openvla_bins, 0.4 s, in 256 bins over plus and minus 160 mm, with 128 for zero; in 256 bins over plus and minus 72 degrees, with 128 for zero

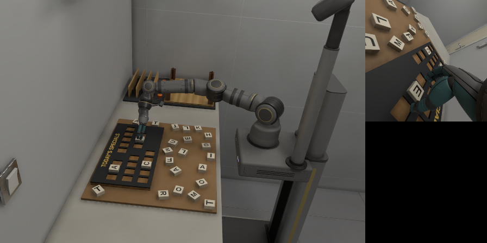R -195 53 1570, -23 83 51, -5 51 -86, 63, tips 13 1 105, 18 78 106, 3 77 106. Base. Camera 939, 6 -85 -52

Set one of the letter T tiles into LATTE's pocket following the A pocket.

178 104 164 129 120 115 203 128 129 128 128 128 128 128 128 128 128 128 128
